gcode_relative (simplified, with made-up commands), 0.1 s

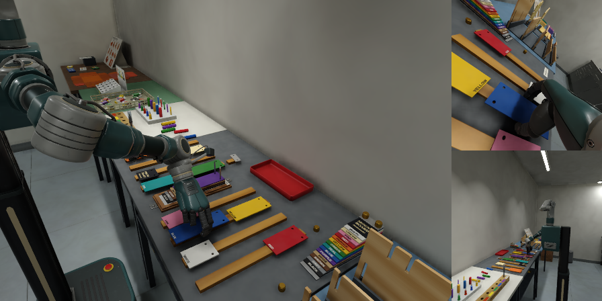R 376 -479 37, 0 -2 -100, -1 -100 2, 56, tips 15 11 125, 23 81 125, 7 82 125, -10 40 64, -21 39 58. Base. Camera 119 -1028 598, 47 75 -47, 85 -53 0

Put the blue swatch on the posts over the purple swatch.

G91 G1 X2.8 Y6.1 Z17.7 A0.0 B0.0 C0.0 S53.9
